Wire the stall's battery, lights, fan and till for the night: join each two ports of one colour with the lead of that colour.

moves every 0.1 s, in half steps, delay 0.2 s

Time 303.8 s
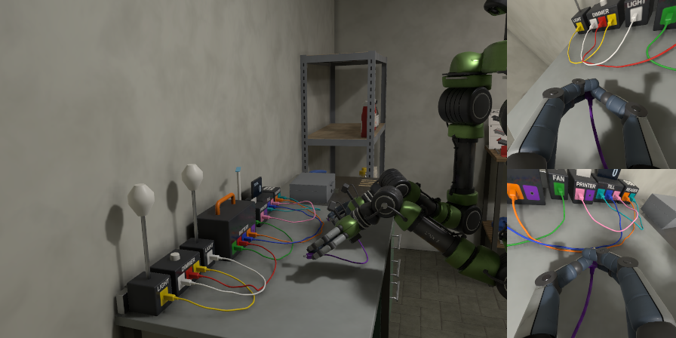C512 R561612587443549566559468574000t500493642i512496641m488513647e672618596 L536612519415543469491546589000t500507643i512502642m488486647e655618484

R427504592498476504500t500523486i500487491m500466480 L455506641496528498500t500475484i500516490m500533481
R425506592498476502500t500520489i500489493m500469482 L455506639496528498500t500472481i500518488m500535478
R425506592498476502500t500515493i500493496m500472485 L455506639494528498500i500517489
R425508590498474502500t500510496i500497498m500477488 L453508637494528498500t500473482m500536478
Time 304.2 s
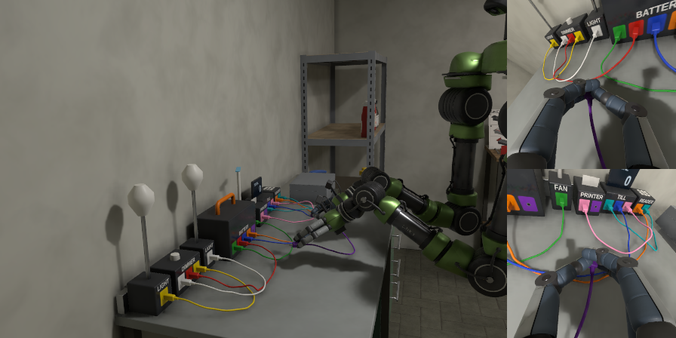C512 R549612601434549558549470582000t500494642i512495641m488513647e671618595 L529613541412543480504548587000t500506642i512503641m488486647e643617492

R422510588498474502500t500508497i500498499m500479489 L451510637494530498500t500473483
R422510588498472502500m500479490 L451512635494532498500
R424510584496472504500t500510496 L449512633494534498500
R428512580496472504500 L449514627494534498500
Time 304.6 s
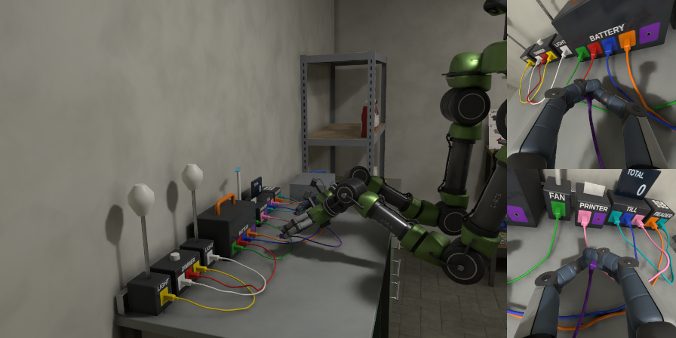C512 R536614615427549548538471588000t500492643i512497642m488513646e663618595 L521614562411544492518551584000t500506642i512504641m488486647e632614502

R434512570498474504500 L450514613494534498500
R443512559498476502500 L455514592494532498500
R462508538 L469510562
R481502519500490500500 L484504531498514498500t500474483m500537477
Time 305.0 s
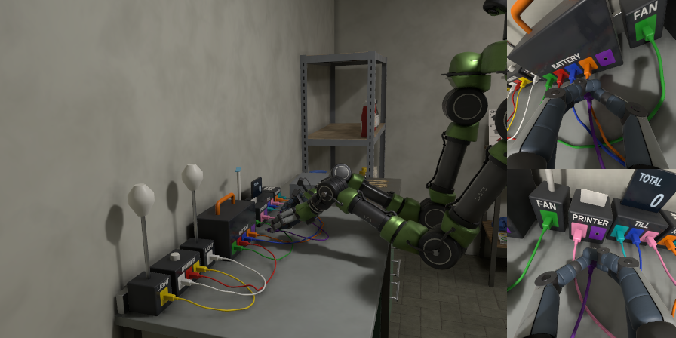C512 R524616627420548536525473593000t500491644i512497642m488513646e652616599 L512617582411545506532554577000t500506642i512504641m488486647e622609512

L495500510t500476485i500514490m500535478
Lt500481490i500511494m500532482
R502498498 Lt500486494i500507496m500528485
Lt500491497i500502499m500523488
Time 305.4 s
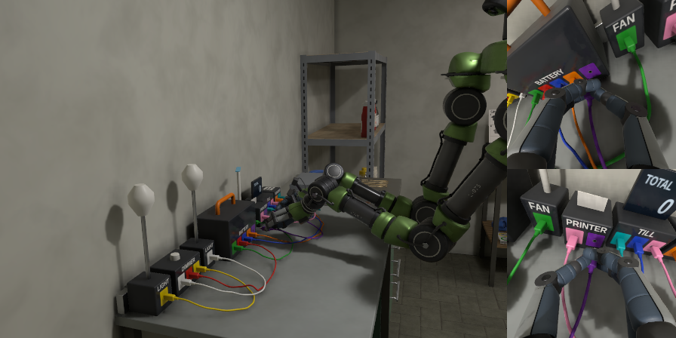C512 R520617630418548531519473594000t500491644i512497642m488513646e646615603 L509618588412545512539555574000t500506642i512504641m488486647e617605515

Lt500492497i500502499m500522489
hold
L502498496
R502496496 Lt500489496
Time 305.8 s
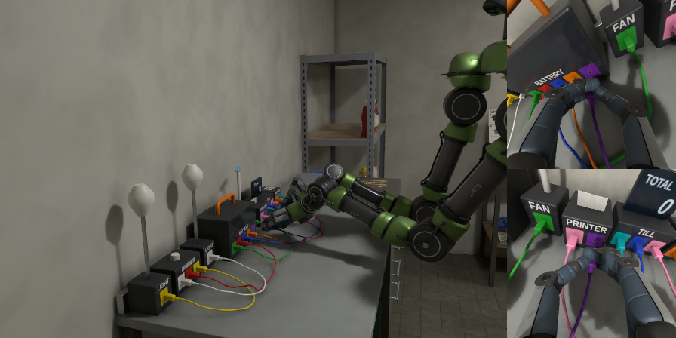C512 R520617630418548531519473594000t500491644i512497642m488513646e646615603 L509618588412546513539555574000t500508644i512503642m488487646e616605516

hold
hold
R500498496
hold
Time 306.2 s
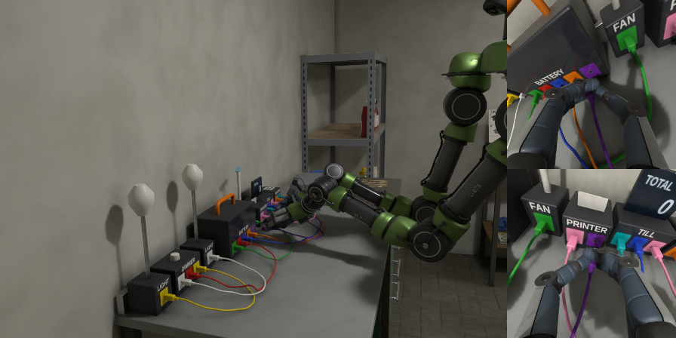C512 R520617630418548531519473594000t500491644i512497642m488513646e646615603 L509618588412546513539555574000t500509644i512503642m488487646e616605515

Lt500488495i500504498
R502498498
R496502500492500504500 L498502498500502500500
R488508507480500509500 L492506502500506500500
R481510511475500511500 L484508505
R477510513t500510496m500479489 L480508507
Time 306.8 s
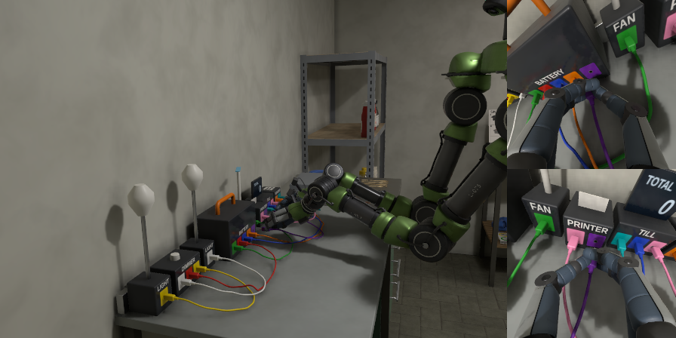C512 R520617630418548530519474594000t500491644i512497642m488513646e646615603 L509618588412546513539555574000t500509644i512503642m488487646e616605515

R479506511 L480506507500502500500
R482502507 L482502507
R486500505 L486500505
R488498503 L488498503
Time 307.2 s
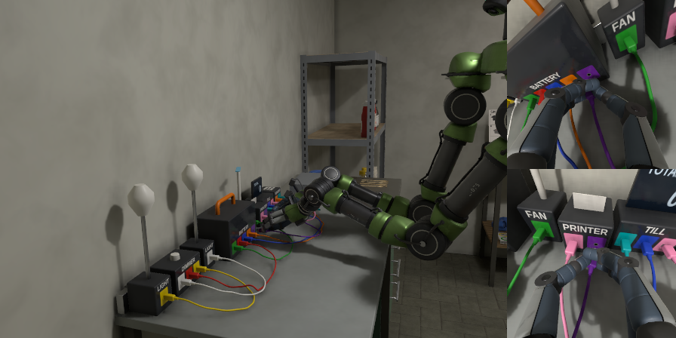C512 R516619632416548525520485597000t500491644i512497642m488512646e644614604 L506620589412546515541555573000t500509644i512503642m488487646e614604516

R490498503 L490500503
R490498503 L488498503
R486502505t500513495i500495498m500478489 L488500503
R482504507t500517492i500492496m500475487 L484500503t500486494i500505497m500523489
